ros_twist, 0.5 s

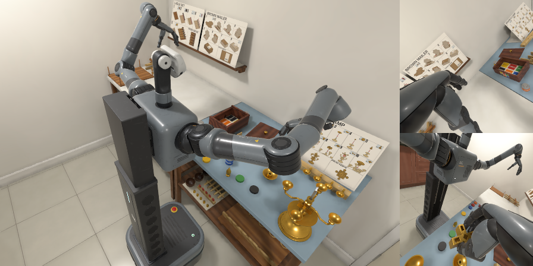R 430 -370 349, -18 -6 -98, -31 95 0, 29, tips 17 23 123, 25 68 124, 6 69 125, -14 43 57. L 400 549 496, 0 0 -100, -98 20 -1, 96, tips 17 13 122, 29 -106 123, 6 -107 125, -18 -107 121. Base. Camera -321 -688 966, 49 60 -63, 80 -60 5

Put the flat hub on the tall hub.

right_twist: {linear: {x: -0.003, y: 0.000, z: -0.001}, angular: {x: 0.00, y: 0.00, z: 0.00}}
right_gripper: {position: 0.014}
right_thumb: {thumb_x: 0.000, thumb_y: 0.000, thumb_z: 0.000}
right_index: {index_x: 0.000, index_y: 0.000, index_z: 0.000}
right_middle: {middle_x: 0.000, middle_y: 0.000, middle_z: 0.000}
right_ring: {ring_x: 0.000, ring_y: 0.000, ring_z: 0.000}
left_twist: {linear: {x: 0.002, y: 0.000, z: 0.000}, angular: {x: 0.00, y: 0.00, z: 0.00}}
left_gripper: {position: 0.096}
left_thumb: {thumb_x: 0.000, thumb_y: 0.000, thumb_z: 0.000}
left_index: {index_x: 0.000, index_y: 0.000, index_z: 0.000}
left_middle: {middle_x: 0.000, middle_y: 0.000, middle_z: 0.000}
left_ring: {ring_x: 0.000, ring_y: 0.000, ring_z: 0.000}
cmd_vel: {linear: {x: 0.093, y: -0.003}, angular: {z: -0.157}}
